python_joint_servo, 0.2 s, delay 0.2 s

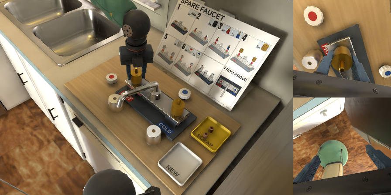R joints -7 27 -11 132 28 -115 29, 468 -275 981, 0 0 -100, 0 -100 0, 110. L joints 86 34 -114 99 -98 65 -44, 747 118 1016, 0 0 -100, 93 -38 0, 42. Torso joints 944. Base. Camera 451 -398 1575, 37 54 -75, 85 -53 3
right.servo_j([-0.129, 0.478, -0.198, 2.302, 0.483, -2.008, 0.503])
right.gripper.move(0.110)
left.servo_j([1.502, 0.601, -1.989, 1.736, -1.717, 1.128, -0.775])
left.gripper.move(0.042)
torso.move(0.944)
base.move(0.000, 0.000, 0.000)

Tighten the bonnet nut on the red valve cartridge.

right.servo_j([-0.133, 0.479, -0.199, 2.299, 0.480, -2.000, 0.502])
left.servo_j([1.526, 0.589, -2.030, 1.735, -1.703, 1.099, -1.653])
left.gripper.move(0.031)
torso.move(0.947)
